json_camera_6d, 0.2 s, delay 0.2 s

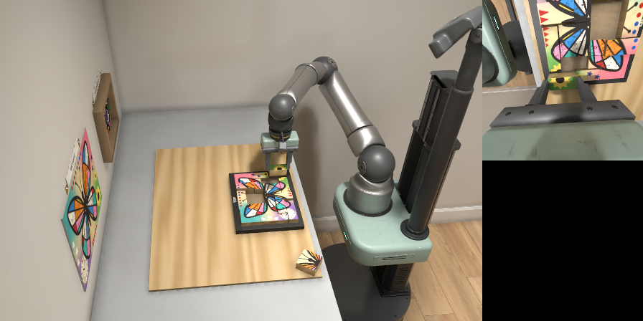R 118 17 1562, 0 77 63, -99 6 -8, 54. Base. Camera 1066, 1 -78 -63
{"arm": {"position": [0.118, 0.017, 1.562], "rotation": [0.105, 0.629, -0.770, -0.994, 0.063, -0.084], "gripper": 0.054}, "base": [0.000, 0.000, 0.000]}

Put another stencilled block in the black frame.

{"arm": {"position": [0.118, 0.020, 1.563], "rotation": [0.103, 0.630, -0.770, -0.995, 0.062, -0.082], "gripper": 0.048}, "base": [0.000, 0.000, 0.000]}
